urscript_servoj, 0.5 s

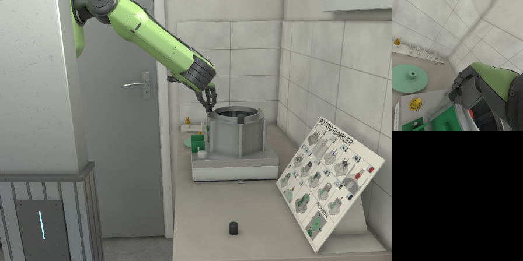R joints -17 53 114 -68 69, 430 -470 1013, 15 -23 -96, 73 -63 26, 14, tips 5 32 122, 26 57 124, 6 65 127, -10 43 56. Torso joints 867. Base. Camera -1036 -475 1360, 95 4 -30, 3 -100 -2
servoj([-0.2949, 0.9222, 1.9824, -1.1885, 1.2092])
rq_move(219)
set_thumb([0.005, 0.032, 0.122])
set_index([0.026, 0.057, 0.124])
set_middle([0.006, 0.065, 0.127])
set_ring([-0.010, 0.043, 0.056])
set_torso([0.867])
set_base([0.000, 0.000, 0.0000])

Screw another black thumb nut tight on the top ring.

servoj([-0.1759, 0.8343, 1.9571, -1.3925, 1.2126])
rq_move(254)
set_thumb([0.029, 0.082, 0.087])
set_index([0.019, 0.031, 0.110])
set_middle([0.004, 0.031, 0.105])
set_ring([-0.010, 0.043, 0.055])
set_base([0.000, 0.000, 0.0002])
